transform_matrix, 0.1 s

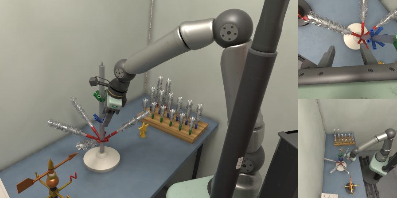R 394 359 275, 25 25 -94, 96 -17 21, 58. Base. Camera -441 520 787, 83 -33 -45, -33 -94 8
matrix: 0.107 0.962 0.252 0.394 0.954 -0.170 0.246 0.359 0.279 0.214 -0.936 0.275; gripper: 0.058
base: 0.000 0.000 0.000

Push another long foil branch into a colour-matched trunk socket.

matrix: 0.152 0.957 0.249 0.392 0.955 -0.207 0.212 0.305 0.254 0.205 -0.945 0.285
